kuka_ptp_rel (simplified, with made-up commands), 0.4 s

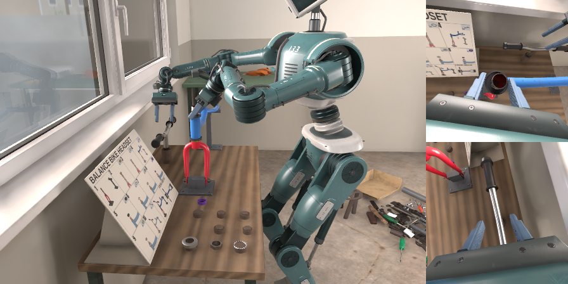R joints 77 49 -86 61 -68 71 -71, 577 -314 210, 10 45 -89, 97 -23 -1, 56. L joints 75 21 -79 115 46 -84 -116, 459 -33 304, 54 -28 -79, -45 -89 1, 47. Torso joints 394. Base. Camera 562 1264 662, -12 -93 -34, -99 14 -2

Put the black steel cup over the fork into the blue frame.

R: PTP_REL {A1 0.07, A2 0.34, A3 -0.01, A4 0.62, A5 -0.08, A6 -0.13, A7 0.27}
L: PTP_REL {A1 1.00, A2 0.15, A3 0.79, A4 1.19, A5 -0.34, A6 -0.51, A7 0.64}
L: GRIP(37.1)
